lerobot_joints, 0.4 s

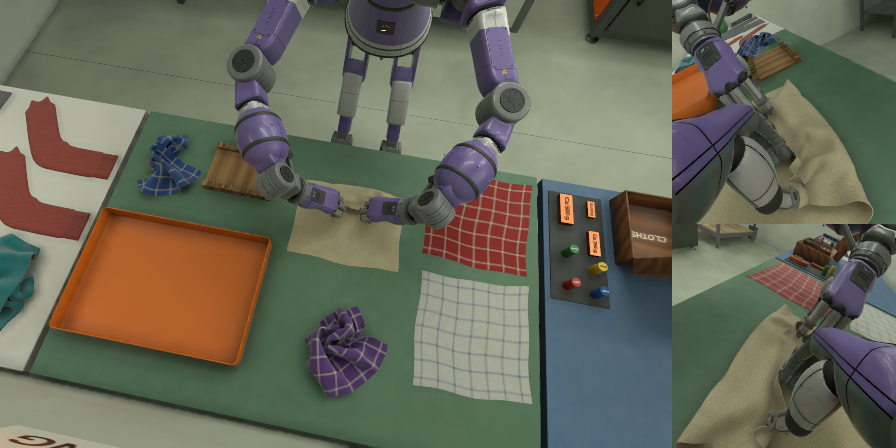R joints 98 25 -76 56 110 -75 -63, 556 -74 30, -20 0 -98, 0 100 0, 34, tips 15 22 124, 21 71 125, 4 72 125, -13 72 122. L joints 101 25 -83 56 116 -73 -65, 558 76 31, -20 0 -98, 0 100 0, 34, tips 15 -22 124, 21 -72 125, 4 -71 125, -12 -72 122. Torso joints 398. Base. Camera 992 16 971, -37 -5 -93, -18 98 2
{"right_j1.pos": 97.9, "right_j2.pos": 24.8, "right_j3.pos": -76.2, "right_j4.pos": 56.1, "right_j5.pos": 110.1, "right_j6.pos": -75.4, "right_j7.pos": -63.4, "right_grip.pos": 35, "right_thumb_x.pos": 15.1, "right_thumb_y.pos": 22.4, "right_thumb_z.pos": 124.5, "right_index_x.pos": 21.0, "right_index_y.pos": 71.2, "right_index_z.pos": 125.4, "right_middle_x.pos": 4.1, "right_middle_y.pos": 71.6, "right_middle_z.pos": 125.2, "right_ring_x.pos": -12.6, "right_ring_y.pos": 71.7, "right_ring_z.pos": 121.7, "left_j1.pos": 101.1, "left_j2.pos": 25.4, "left_j3.pos": -83.0, "left_j4.pos": 56.0, "left_j5.pos": 116.0, "left_j6.pos": -72.8, "left_j7.pos": -65.1, "left_grip.pos": 36, "left_thumb_x.pos": 14.8, "left_thumb_y.pos": -22.2, "left_thumb_z.pos": 123.9, "left_index_x.pos": 21.2, "left_index_y.pos": -71.7, "left_index_z.pos": 124.9, "left_middle_x.pos": 4.2, "left_middle_y.pos": -71.3, "left_middle_z.pos": 125.2, "left_ring_x.pos": -12.3, "left_ring_y.pos": -71.6, "left_ring_z.pos": 121.6, "t1.pos": 397.9, "forward.pos": 0.0, "left.pos": 0.0, "turn_left.pos": 0.0}

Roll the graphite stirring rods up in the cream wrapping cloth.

{"right_j1.pos": 98.5, "right_j2.pos": 26.6, "right_j3.pos": -75.7, "right_j4.pos": 59.2, "right_j5.pos": 108.1, "right_j6.pos": -72.2, "right_j7.pos": -62.3, "right_grip.pos": 36, "right_thumb_x.pos": 14.5, "right_thumb_y.pos": 22.8, "right_thumb_z.pos": 124.7, "right_index_x.pos": 20.8, "right_index_y.pos": 71.8, "right_index_z.pos": 125.6, "right_middle_x.pos": 4.1, "right_middle_y.pos": 71.7, "right_middle_z.pos": 125.1, "right_ring_x.pos": -12.6, "right_ring_y.pos": 72.4, "right_ring_z.pos": 121.9, "left_j1.pos": 101.9, "left_j2.pos": 27.4, "left_j3.pos": -82.6, "left_j4.pos": 59.5, "left_j5.pos": 114.0, "left_j6.pos": -69.1, "left_j7.pos": -64.2, "left_grip.pos": 36, "left_thumb_x.pos": 14.8, "left_thumb_y.pos": -22.2, "left_thumb_z.pos": 123.9, "left_index_x.pos": 21.2, "left_index_y.pos": -71.7, "left_index_z.pos": 124.9, "left_middle_x.pos": 4.2, "left_middle_y.pos": -71.3, "left_middle_z.pos": 125.1, "left_ring_x.pos": -12.3, "left_ring_y.pos": -71.6, "left_ring_z.pos": 121.6, "t1.pos": 398.1, "forward.pos": 0.0, "left.pos": 0.1, "turn_left.pos": 0.0}
